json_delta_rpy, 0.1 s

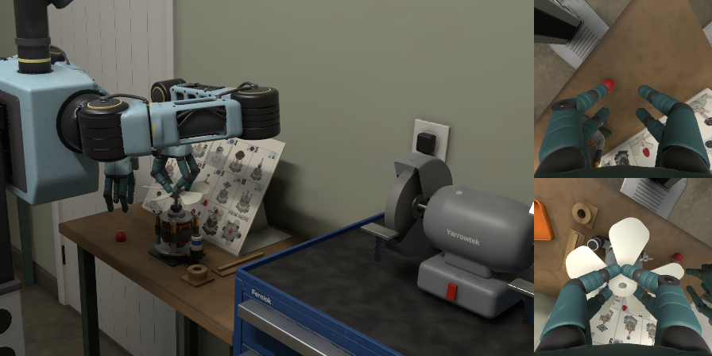R 349 -49 179, 4 -1 -100, -45 89 -2, 0, tips 19 -10 127, 19 5 126, -19 21 131, -19 -22 131. L 314 140 91, 0 0 -100, 71 71 0, 38, tips 19 27 131, 19 -27 132, -19 -27 132, -19 27 131. Base. Camera -509 -1252 705, 66 68 -32, 73 -68 3

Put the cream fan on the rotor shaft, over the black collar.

{"right": {"position": {"x": 0.0, "y": 0.0, "z": -2.4}, "ring": {"ring_x": 0.0, "ring_y": 0.5, "ring_z": -1.0}}}
